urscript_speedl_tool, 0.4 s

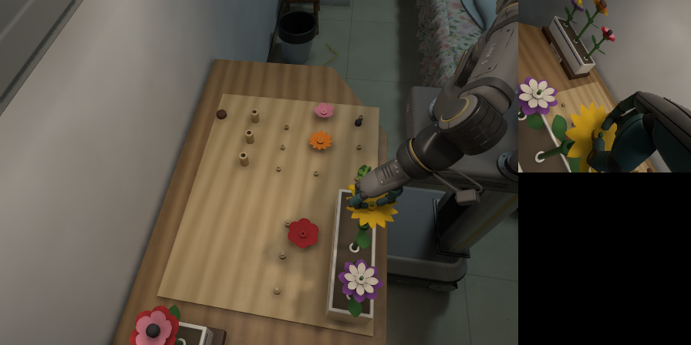R 152 589 292, 0 100 3, -99 1 -12, 7, tips 14 25 91, 15 51 92, 5 38 53. Base. Camera 878, -6 85 53, 100 7 0

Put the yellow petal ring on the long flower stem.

speedl(in_tool([0.001, 0.001, 0.022, 0.00, 0.00, 0.00]), a=5)
rq_move(232)
set_thumb([0.000, -0.015, 0.005])
set_index([-0.002, 0.016, 0.007])
set_middle([0.000, 0.000, 0.000])
set_base([0.000, 0.000, 0.000])
